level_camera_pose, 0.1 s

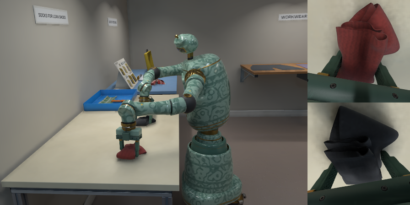R -90 550 1525, -9 96 -26, 93 -1 -37, 91. L -133 551 1096, -2 100 -7, 96 0 -27, 61. Base. Camera 566, -1 27 96, 100 4 0
R478637631491596474593499463091 L467638524498600493596500473061 B500500500

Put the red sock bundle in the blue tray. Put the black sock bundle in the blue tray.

R477638631491596474593499463084 L467638524499600492596499473051
